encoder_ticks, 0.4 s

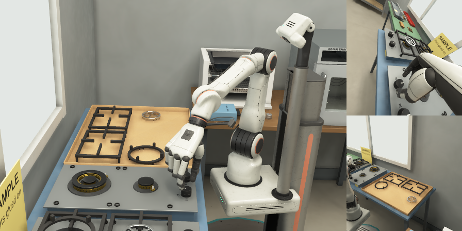R joints -42 -16 120 -8 45 -17, 396 346 907, 0 1 -100, 70 71 1, 27, tips 22 33 176, 22 100 178, 9 62 105, -14 58 92, -30 56 83. Torso joints 289. Base. Camera 693 1607 1676, -17 -91 -38, -98 17 3
1568,1866,3416,1954,2557,1857,27,22,33,176,22,100,178,9,62,105,-14,58,92,-30,56,83,289,0,0,2048

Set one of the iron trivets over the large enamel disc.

1568,1866,3412,1952,2563,1855,34,21,26,178,22,109,180,8,63,115,-14,57,93,-30,56,84,289,0,0,2048
